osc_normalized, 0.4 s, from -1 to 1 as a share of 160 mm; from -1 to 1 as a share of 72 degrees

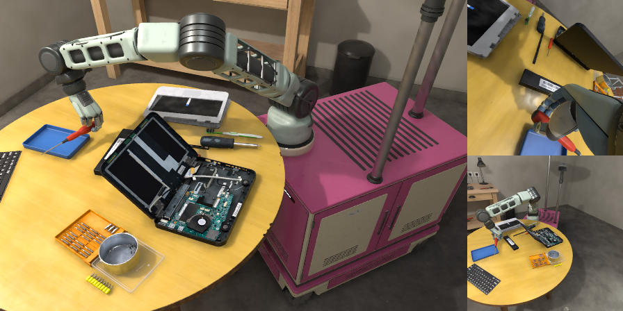R 906 -176 821, 16 -21 -96, -47 84 -26, 15, tips 13 24 104, 20 51 105, 5 53 105, -9 35 47, -18 35 43. Camera 917 862 1523, -32 -68 -66, -91 42 0

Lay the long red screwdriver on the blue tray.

[0.100, -0.001, -0.010, 0.015, -0.031, -0.219, 0.98, 0.000, 0.000, 0.000, 0.000, 0.000, 0.000, 0.000, 0.000, 0.000, 0.000, 0.000, 0.000, 0.000, 0.000, 0.000]
